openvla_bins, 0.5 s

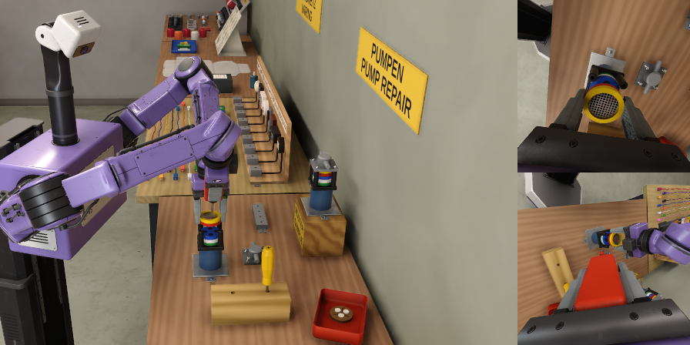R -102 31 1320, -11 51 85, -8 -86 51, 46. L -131 120 1564, -4 91 42, 98 -5 19, 57. Base. Camera 938, 4 -90 -43

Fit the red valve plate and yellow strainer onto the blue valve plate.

128 128 128 128 128 128 98 128 147 138 128 128 128 141 128 128 128
